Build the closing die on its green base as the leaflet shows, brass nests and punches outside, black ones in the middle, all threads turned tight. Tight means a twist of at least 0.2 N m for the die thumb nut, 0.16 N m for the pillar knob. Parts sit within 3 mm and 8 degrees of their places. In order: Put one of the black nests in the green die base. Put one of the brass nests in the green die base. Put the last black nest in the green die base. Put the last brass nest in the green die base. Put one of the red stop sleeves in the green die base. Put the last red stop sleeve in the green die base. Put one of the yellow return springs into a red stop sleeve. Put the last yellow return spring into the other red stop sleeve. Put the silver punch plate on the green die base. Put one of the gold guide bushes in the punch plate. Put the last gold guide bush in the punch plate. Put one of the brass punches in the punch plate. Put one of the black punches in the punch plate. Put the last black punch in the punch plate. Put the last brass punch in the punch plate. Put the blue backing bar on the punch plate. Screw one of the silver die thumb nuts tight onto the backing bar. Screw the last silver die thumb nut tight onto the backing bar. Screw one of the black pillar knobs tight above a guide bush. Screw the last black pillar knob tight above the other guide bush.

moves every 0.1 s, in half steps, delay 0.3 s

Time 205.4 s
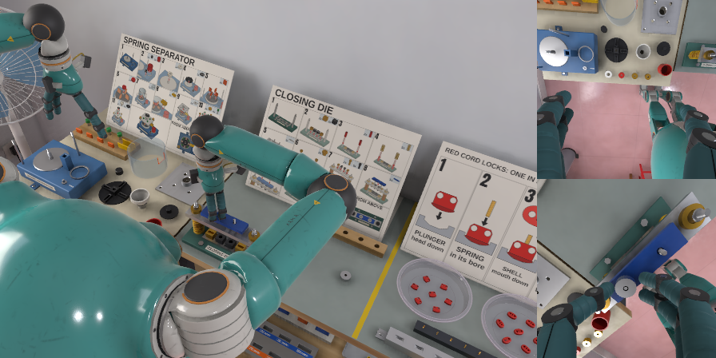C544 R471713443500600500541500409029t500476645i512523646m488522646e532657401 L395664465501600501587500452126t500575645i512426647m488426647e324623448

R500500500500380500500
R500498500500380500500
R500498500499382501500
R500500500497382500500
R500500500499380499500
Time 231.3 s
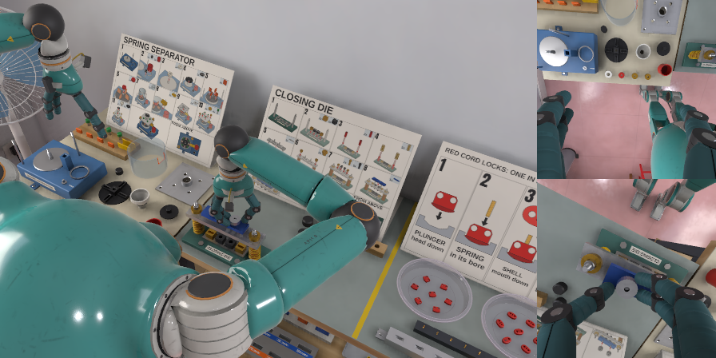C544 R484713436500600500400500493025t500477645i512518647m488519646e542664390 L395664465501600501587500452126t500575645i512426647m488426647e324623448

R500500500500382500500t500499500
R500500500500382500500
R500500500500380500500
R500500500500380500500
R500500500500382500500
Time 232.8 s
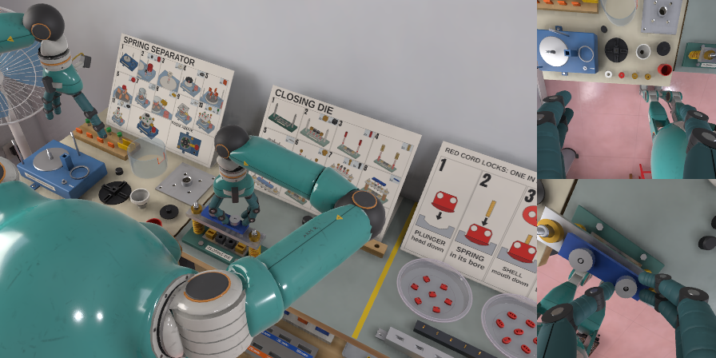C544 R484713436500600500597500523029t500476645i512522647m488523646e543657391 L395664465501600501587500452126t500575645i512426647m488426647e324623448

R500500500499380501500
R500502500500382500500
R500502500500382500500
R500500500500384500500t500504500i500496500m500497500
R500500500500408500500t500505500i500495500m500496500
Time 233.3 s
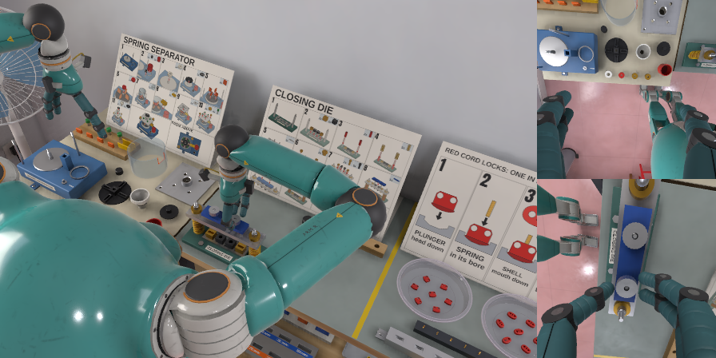C544 R484713436500600500522500598029t500476645i512522647m488523646e543655391 L395664465501600501587500452126t500575645i512426647m488426647e324623448

R500502500500436500500t500505500i500495500m500496500
R500502500500468500500t500502500i500495500m500496500
R500500500500490500500t500499500i500495500m500496500
Rt500499500i500495500m500496500
Ri500500499m500499501
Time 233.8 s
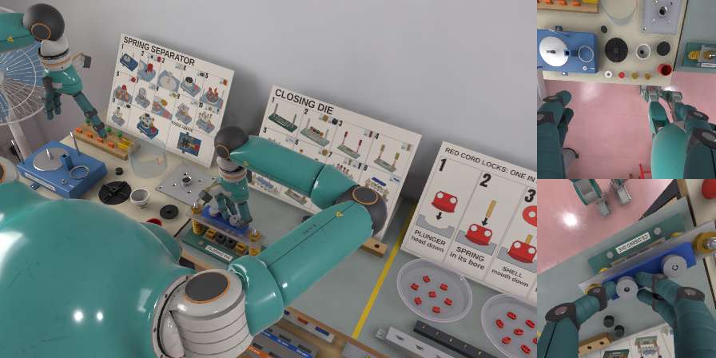C544 R484713436500600500437500577022t500480646i512518647m488520646e543655391 L395664465501600501587500452126t500575645i512426647m488426647e324623448

R501502501500504500500t500511496i500493497m500495498
R501502501500522500500t500519493i500488495m500489496
R500500500500546500500t500523490i500483493m500485493
R500500500500578500500t500523489i500482492m500484493
R500500500500604500500t500524488i500481492m500483492
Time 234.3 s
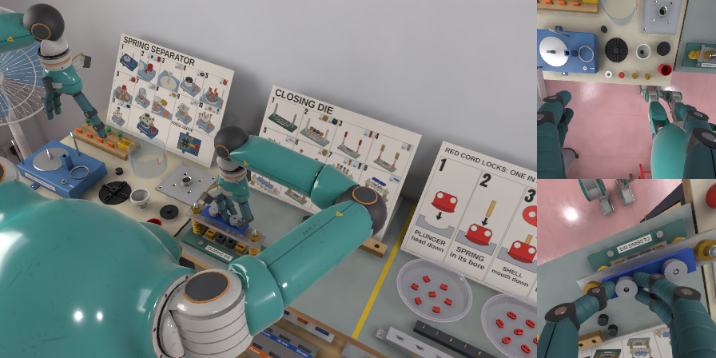C544 R484713436500600500434500575019t500480646i512516646m488517647e543655391 L395664465501600501587500452126t500575645i512426647m488426647e324623448

R501498501500616500500m500482492
R501498501500620500500t500525488i500480492m500481492
R501500501501620499500t500527486i500479491m500480491e499498501
R501500501501620499500
R503498500500620500500
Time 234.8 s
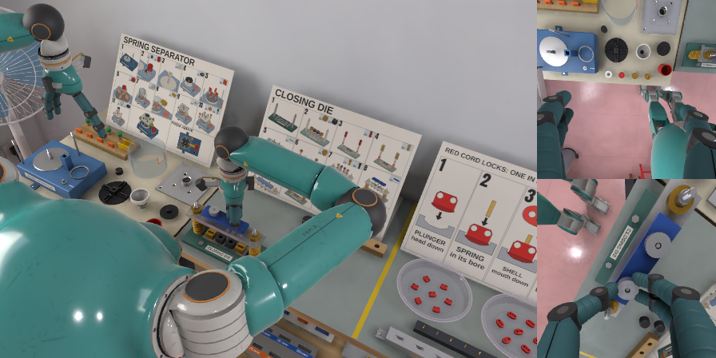C544 R484713436499600500503500600015t500483645i512514646m488515646e543656390 L395664465501600501587500452126t500575645i512426647m488426647e324623448

R503500500500620500500
R503500500500620500500
R501500499500618500500
R503500497500618500500
R503500497499620499500
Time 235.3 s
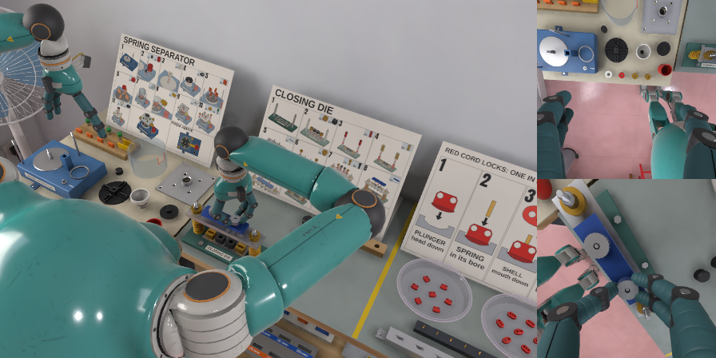C544 R484713436500600500591500541015t500483645i512514646m488515646e543657391 L395664465501600501588500452126t500575645i512426647m488426647e324623448

R501500499499620499500
R501500499500620500500
R500500497500620500500
R500500497500620500500
R500500497500620500500
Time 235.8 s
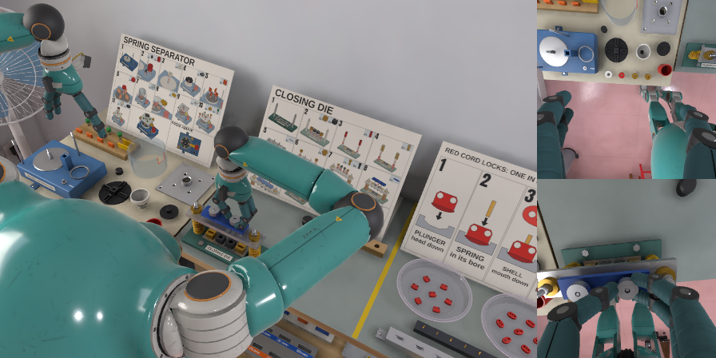C544 R484713436500600500578500437015t500483645i512514646m488515646e543659391 L395664466501600501588500452126t500575645i512426647m488426647e324623448

R500498497500620500500
R499498499500618500500
R499500499500618500500
R500500500500618500500
R500498500500620500500
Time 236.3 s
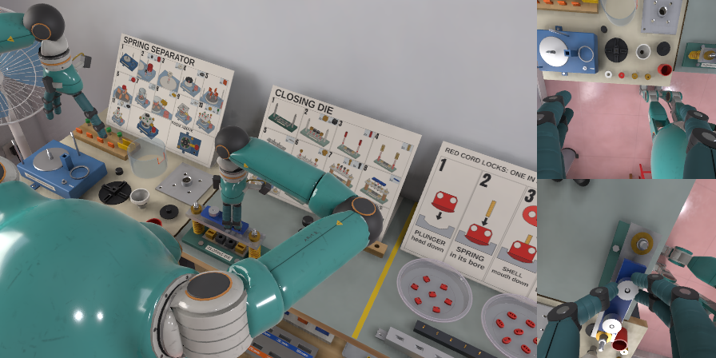C544 R484713436500600500478500403015t500483645i512513646m488515646e543661390 L395664466501600501587500452126t500575645i512426647m488426647e324623448

R497498500501620499500
R497498500501614499500
R499498501500592500500
R500498500500564500500t500520490i500484493m500484493
R500498500500534500500t500507497i500495498m500494498
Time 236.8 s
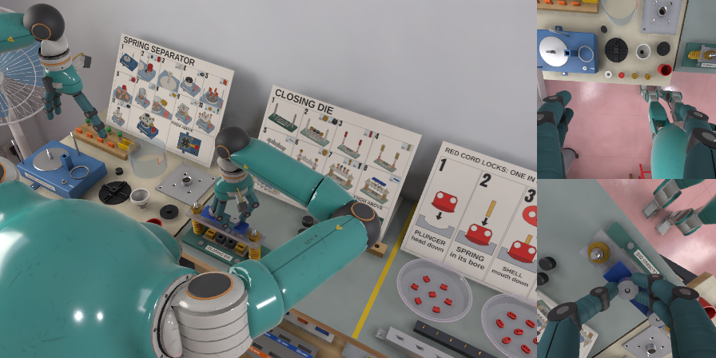C544 R484713436500600500403500477015t500483645i512514646m488515646e542664390 L395664465500600501587500452126t500575645i512426647m488426647e324623448

Rt500499500i500501500m500501500
R500496500t500498500i500502500m500502500
R500496500500496500500t500497500i500503500m500503500
R501496501500478500500t500497500i500504500m500504500
R501498501500452500500t500497500
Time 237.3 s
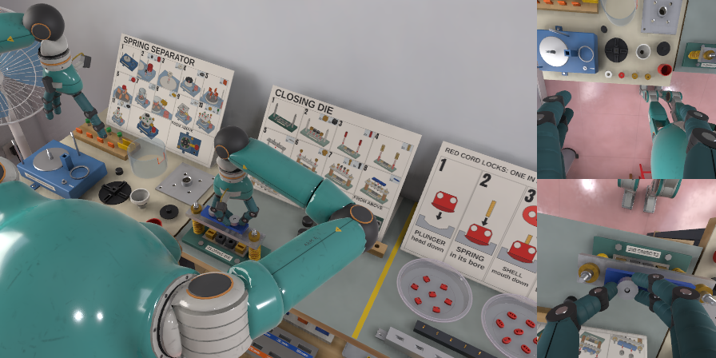C544 R484713436500600500404500527017t500481645i512515646m488516646e542666390 L395664465501600501587500452126t500575645i512426647m488426647e324623448

R500500500500420500500t500499500
R500500500500396500500i500503500
R500500500500384500500i500503500m500501500
R500500500500380500500t500499500i500503500m500501500
R500500500500380500500m500501500
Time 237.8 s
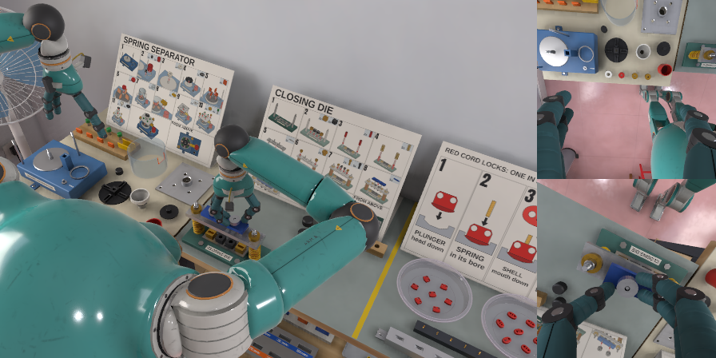C544 R484713436500600500400500493026t500477645i512519646m488521646e542664390 L395664465501600501588500452126t500575645i512426647m488426647e324623448

R500500500500380500500
R499500499499382499500m500501500
R500500500499382499500
R500500500499382501500
R500500500499382501500
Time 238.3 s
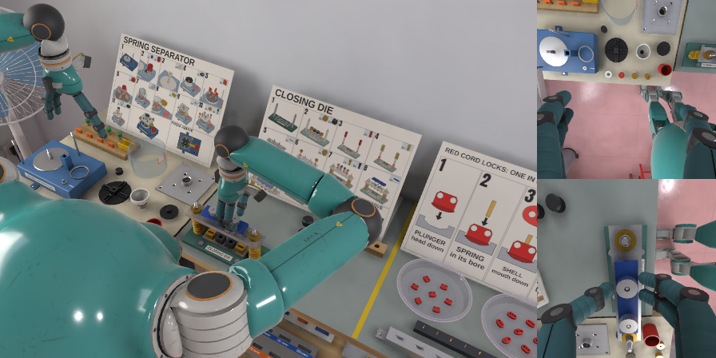C544 R484713436500600500461500408029t500476645i512523647m488522646e543662390 L395664465501600501587500452126t500575645i512426647m488426647e324623448

R500500500500380500500
R500500500500380500500
R500500500500380500500
R500500500500382500500
R500500500499382501500
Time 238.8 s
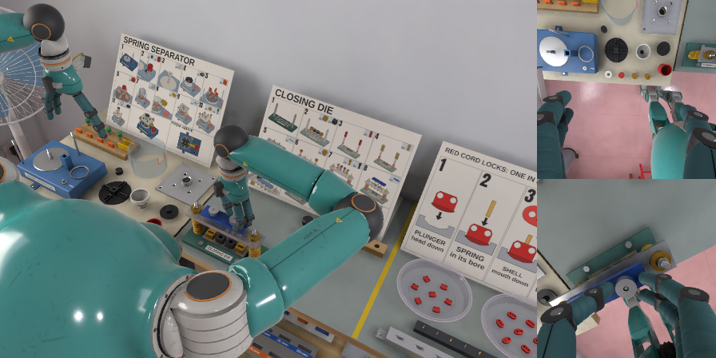C544 R484713436500600500556500417029t500476645i512523647m488523646e543659391 L395664465501600501587500452126t500575645i512426647m488426647e324623448

R500500500499382501500
R500500500500380500500
R500500500500380500500
R500500500500380500500
R500500500500380500500
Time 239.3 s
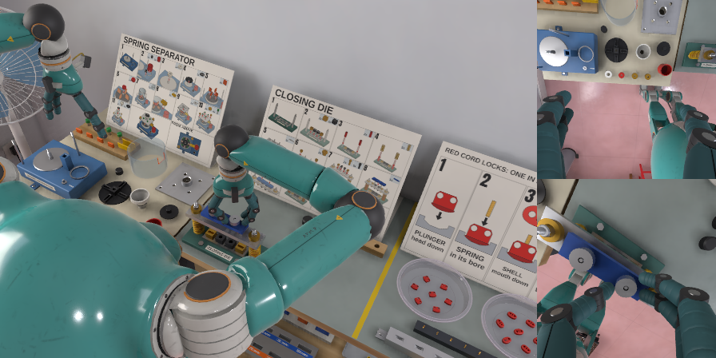C544 R484713436500600500597500524029t500476645i512523647m488523646e543657391 L395664465501600501587500452126t500575645i512426647m488426647e324623448

R500500500500382500500
R500500500500382500500
R500500500499382499500
R500500500499384499500t500503500i500496500m500496500
R500502500499408501500t500504500i500495500
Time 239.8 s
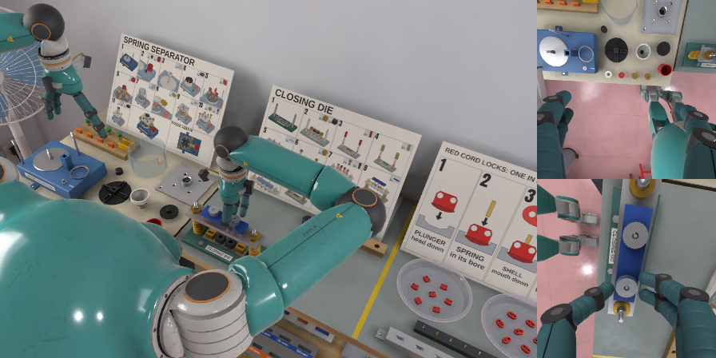C544 R484713436500600500522500598029t500476645i512523647m488523646e543656391 L395664465501600501587500452126t500575645i512426647m488426647e324623448

R501502499499436501500m500496500
R503502500500466500500t500504500i500495500m500496500
R500500500t500504500i500495500m500496500
Rt500499500i500499500m500496500
Ri500500499m500496500
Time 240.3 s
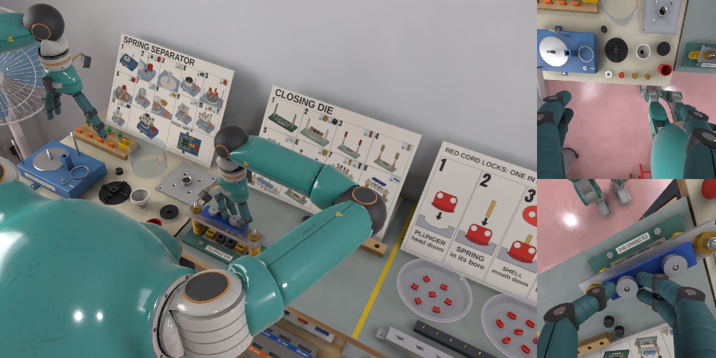C544 R484713436500600500437500578022t500479645i512519647m488519646e543655391 L395664465501600501587500452126t500575645i512426647m488426647e324623448

R500500500500504500500t500511497i500491497m500493498
R500500500500522500500t500521491i500483493m500486494
R500500500500546500500t500521491i500483494m500485494
R500500500500578500500t500520491i500483494m500485494
R501500501500604500500i500484494m500485494
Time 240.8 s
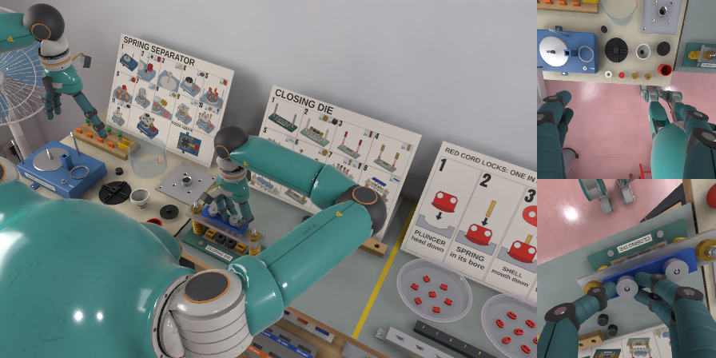C544 R484713436500600500434500575019t500480645i512517646m488516647e543655391 L395664465501600501587500452126t500575645i512426647m488426647e324623448

R501500501500616500500
R500500500500620500500t500521490i500483493m500484493
R500500500501620499500t500524489i500481492m500482492
R501500501501620499500t500526487i500479491m500480491
R501500501500620500500t500527486i500478490m500479490
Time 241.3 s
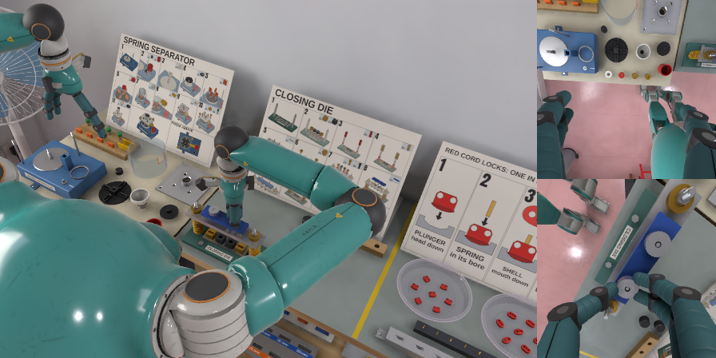C544 R484713436500600500503500600016t500482645i512516646m488515646e543656391 L395664465501600501587500452126t500575645i512426647m488426647e324623448

R503500500500620500500
R503500500500618500500e501500499
R501500499501620499500
R501498499501618499500
R501498499500618500500
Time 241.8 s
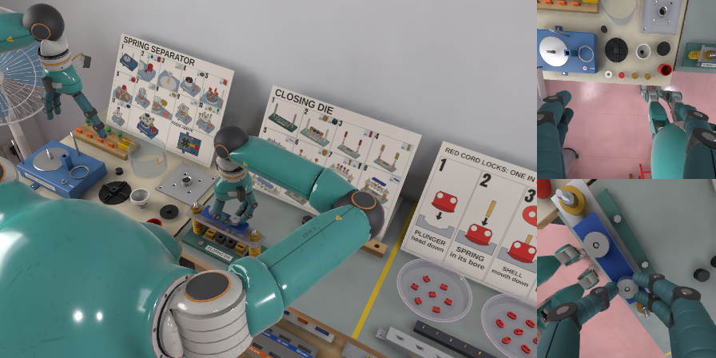C544 R484713436500600500591500541015t500483645i512515646m488514646e543658391 L395664465501600501587500452126t500575645i512426647m488426647e324623448

R501500499500620500500
R501500499500620500500
R501498499500620500500
R501498499500620500500
R501500499500620500500
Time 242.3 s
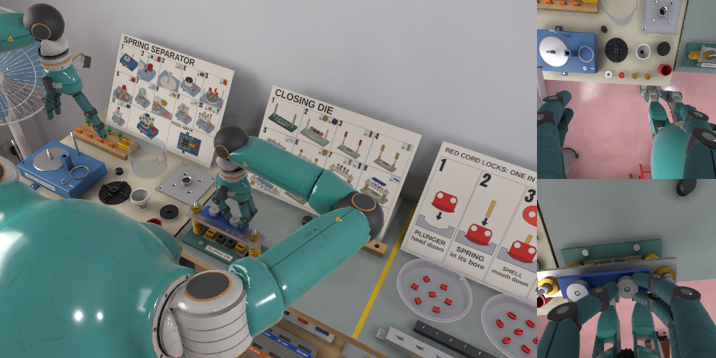C544 R484713436500600500584500446015t500483645i512515646m488514646e543659391 L395664466501600501587500452126t500575645i512426647m488426647e324623448

R501498499500620500500
R501498499500620500500
R500498497500620500500
R499498499500620500500
R499498499500618500500
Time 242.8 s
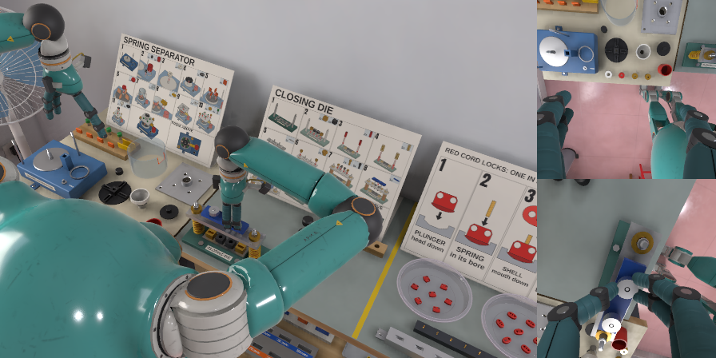C544 R484713436500600500478500402015t500483645i512515646m488514646e543661390 L395664465501600501587500452126t500575645i512426647m488426647e324623448

R500498500500618500500
R500498500500616500500
R500498500500594500500
R499498499500564500500t500521490i500483493m500485494
R499498499500532500500t500508497i500494498m500495498
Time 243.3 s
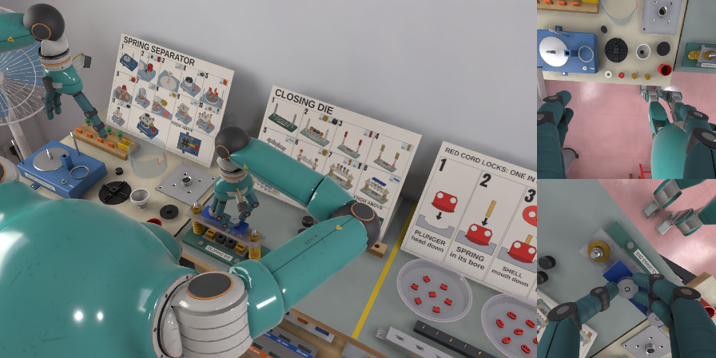C544 R484713436500600500403500476015t500483645i512515646m488514646e542664390 L395664465501600501587500452126t500575645i512426647m488426647e324623448

Rt500499500i500501500m500501500
R499496501500502500500t500498500i500502500m500502500
R500496500500498500500t500497500i500503500m500503500
R500496500500478500500t500497500i500504500m500504500
R500498500500452500500
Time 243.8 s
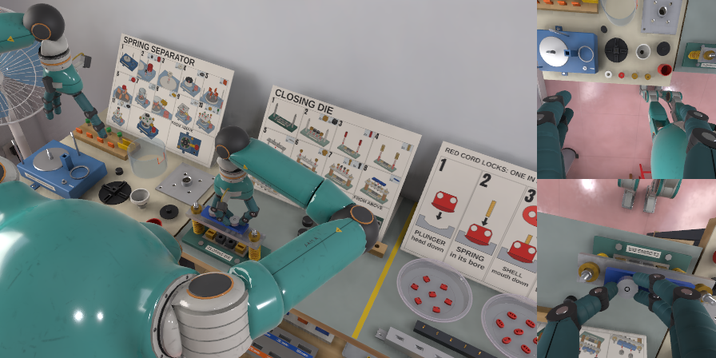C544 R484713436500600500404500527017t500481645i512516646m488516646e542666390 L395664465501600501587500452126t500575645i512426647m488426647e324623448

R500500500500422500500
R500502500500396500500i500502500m500502500
R500500500500384500500i500502500m500502500
R500500500500382500500t500499500i500502500m500502500
R500500500500382500500m500502500
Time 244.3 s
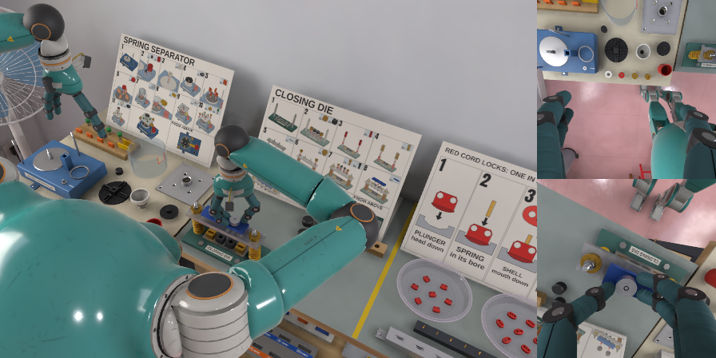C544 R484712436500600500400500503025t500477645i512520647m488520646e542665390 L395664465501600501587500452126t500575645i512426647m488426647e324623448

R500500500500380500500
R500500500500380500500
R500500500500380500500
R500500500500382500500
R500500500500382500500
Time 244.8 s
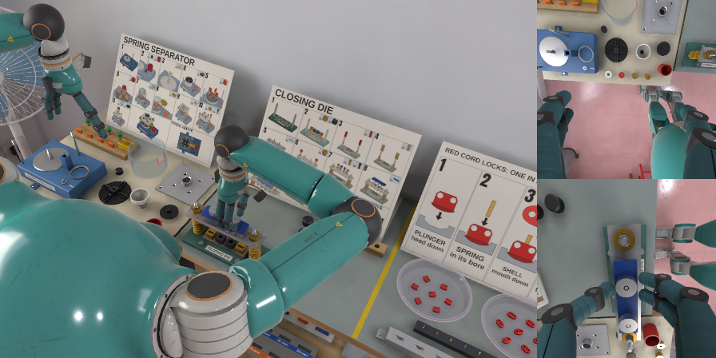C544 R484713436500600500450500413029t500476645i512522647m488522646e543662390 L395664465501600501587500452126t500575645i512426647m488426647e324623448

R500500500500380500500
R501500499500382500500
R501500499500382500500
R500498500500382500500
R499498501500380500500
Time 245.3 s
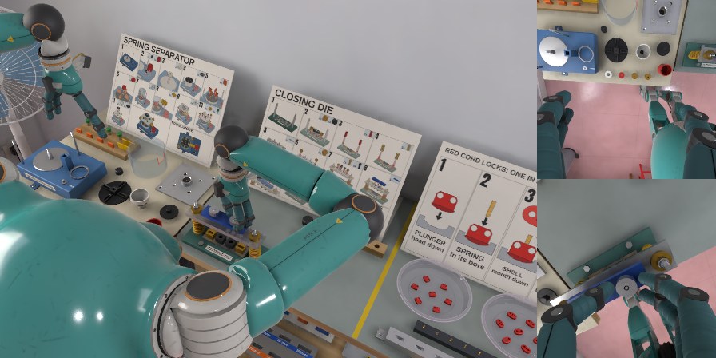C544 R484713436500600500565500424029t500476645i512523647m488523646e543659390 L395664465501600501587500452126t500575645i512426647m488426647e324623448

R499500501499380499500
R500502500499382499500
R500500500499382501500
R500500500499380501500
R500500500500380500500
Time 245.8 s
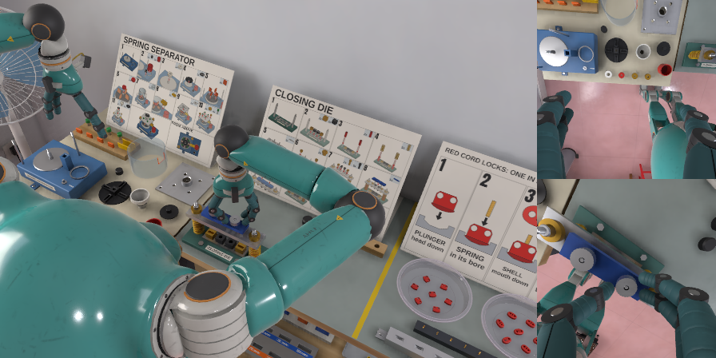C544 R484713436500600500597500524029t500476645i512523647m488523646e543657391 L395664465501600501587500452126t500575645i512426647m488426647e324623448

R500500500500380500500
R500500500500380500500
R500500500499382501500
R500500500499386501500t500504500i500496500m500496500
R503502500500408500500t500505500i500495500
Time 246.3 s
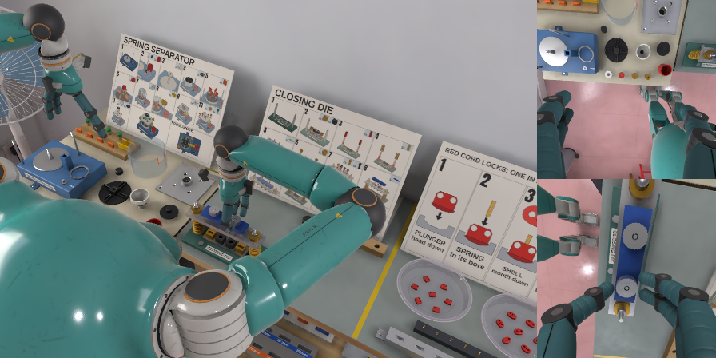C544 R484713436500600500522500598029t500476645i512523647m488523646e543656391 L395664465501600501587500452126t500575645i512426647m488426647e324623448

R503502500500436500500i500495500m500496500
R500500500500468500500t500505500i500495500m500496500
R499500501500490500500t500499500i500495500m500496500
Rt500499500i500495500m500496500
Ri500500499m500496501
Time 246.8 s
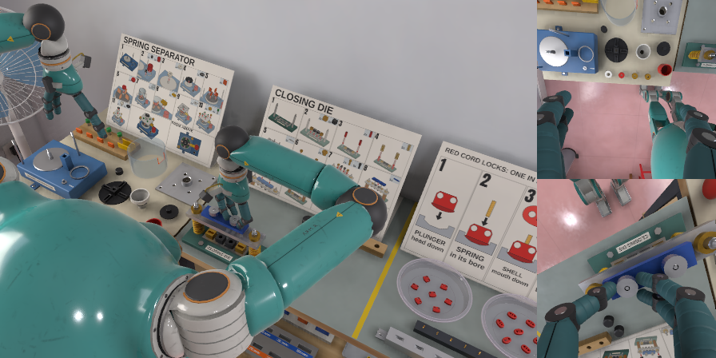C544 R484713436500600500436500577022t500480645i512519647m488519646e544655390 L395664465501600501587500452126t500575645i512426647m488426647e324623448

R500500500500506500500m500495500
R501500499500528500500t500502499i500498499m500499499
R501500499500556500500t500513495i500489497m500492496
R501502499500586500500t500521491i500483494m500485493
R500500500500608500500t500521491i500483494m500483493
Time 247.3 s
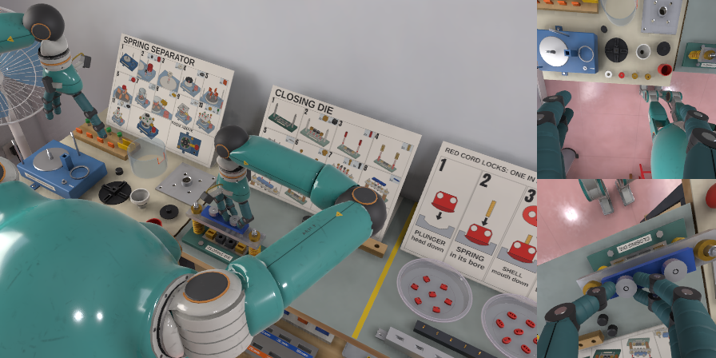C544 R484713436500600500434500575020t500479646i512516646m488515647e543655391 L395664465501600501588500452126t500575645i512426647m488426647e324623448

R500500500500618500500t500521491i500482493m500483493
R500500500501620499500t500524489i500480492m500481492
R500500500501620499500t500526487i500478490m500480491
R500500500500616500500t500527486m500479490
R500500500500598500500
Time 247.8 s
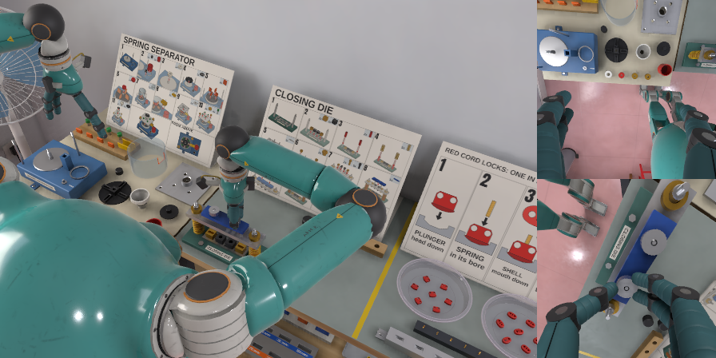C544 R484713436500600500498500600015t500482645i512514646m488514646e543656390 L395664465501600501587500452126t500575645i512426647m488426647e324623448

R500500500500578500500
R500500500500566500500
R500500500500556500500
R500500500500554500500
R500500500500554500500
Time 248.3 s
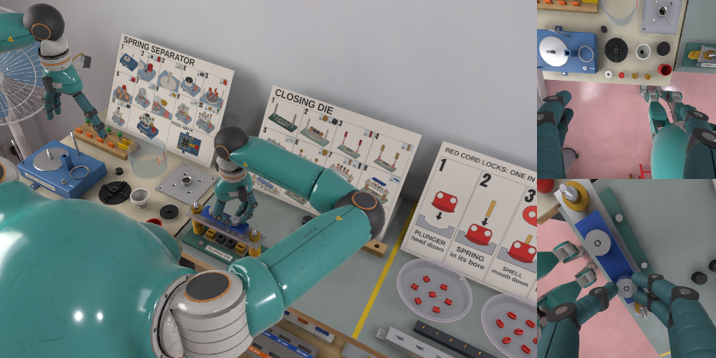C544 R484713436500600500587500550015t500482645i512514646m488513646e543658390 L395664465501600501587500452126t500575645i512426647m488426647e324623448

R500500500500552500500
R500500500500552500500
R500500500500554500500
R501500501500554500500
R501498501500552500500
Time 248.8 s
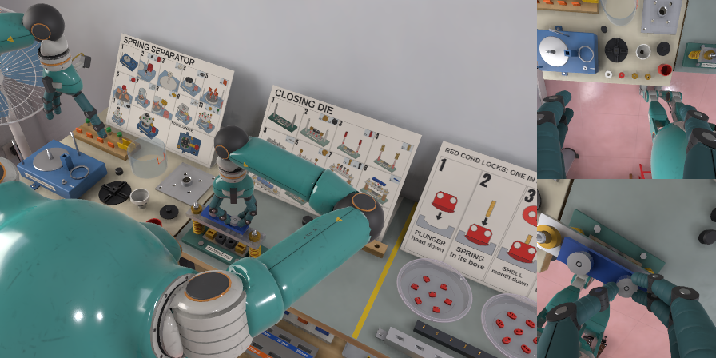C544 R484713436500600500600500500015t500482645i512514646m488513646e543659391 L395664465501600501587500452126t500575645i512426647m488426647e324623448

R500498500500554500500
R500500500500554500500i500477489
R500500500500554500500
R500500500500554500500
R501500501500554500500
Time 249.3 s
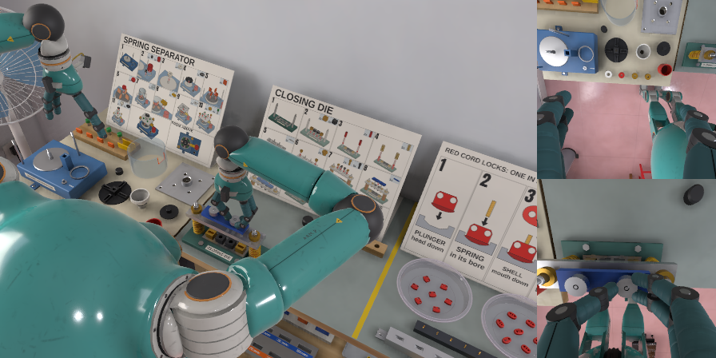C544 R484713436500600500588500452015t500482645i512514646m488513646e543660391 L395664465501600501587500452126t500575645i512426647m488426647e324623448

R503498500500552500500
R501498499501552499500
R500500500501554499500
R500500500500554500500
R501498499500554500500e501496499
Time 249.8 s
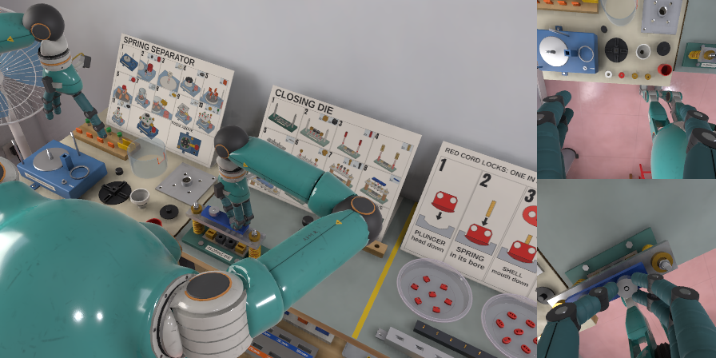C544 R484713436500600500555500416015t500482645i512514646m488513646e543661391 L395664465501600501588500452126t500575645i512426647m488426647e324623448

R501498499500554500500
R503500500500554500500
R503500500500552500500
R501498499500540500500
R501498499500526500500
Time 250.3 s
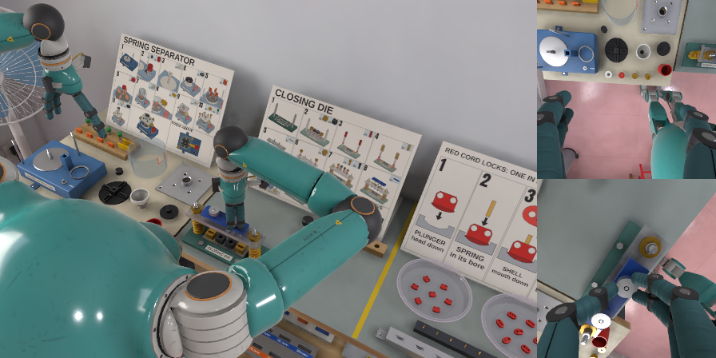C544 R484713436500600500508500400015t500482645i512514646m488513646e542661391 L395664466501600501588500452126t500575645i512426647m488426647e324623448

R501500499500518500500
R500500500500500500500
hold
hold
hold
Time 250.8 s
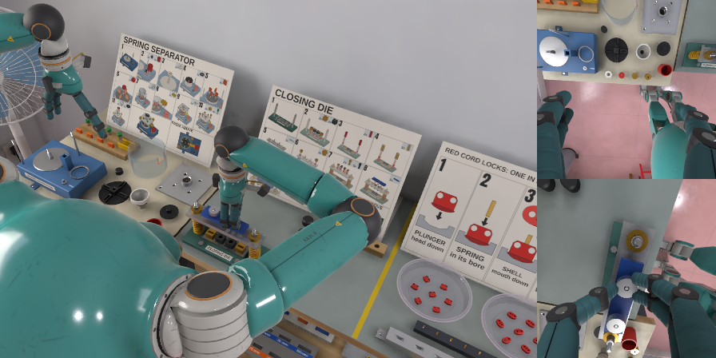C544 R484713436500600500476499403014t500482645i512514646m488513646e542662390 L395664466501600501587500452126t500575645i512426647m488426647e324623448

hold
R501500499500508500500
R501500499500514500500
R500500500500510500500
hold
Rt500526487i500476488m500480491
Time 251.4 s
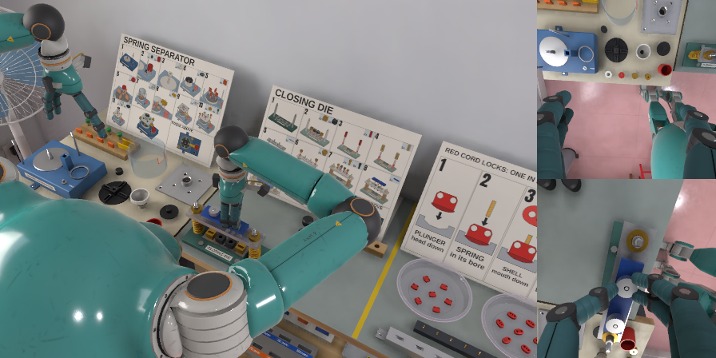C544 R484713436500600499478499402014t500482645i512514646m488513646e542662391 L395664465501600501587500452126t500575645i512426647m488426647e324623448

hold
Rt500520492i500482492m500485494
Rt500507498i500494498m500495498
Rt500499500i500501500m500501500
Rt500498500i500502500m500502500
R500500500t500497500i500503500m500503500
R500500500500502500500t500497500i500504500m500503500
Rm500503500
Rt500500499
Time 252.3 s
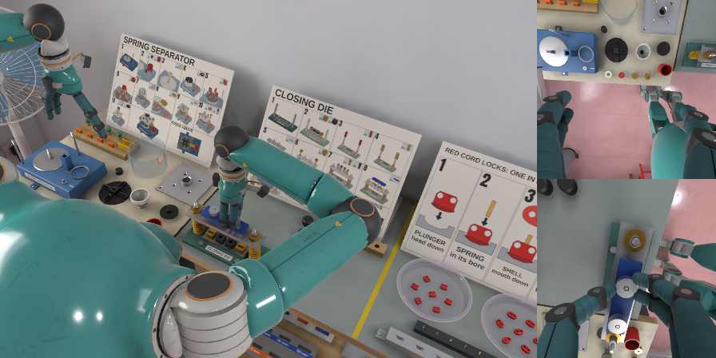C544 R484713436500600499473499404019t500479645i512515646m488515646e542662391 L395664465501600501587500452126t500575645i512426647m488426647e324623448

Rt500501500i500504500m500504500
hold
Rt500499500m500503500
Rt500499500
hold
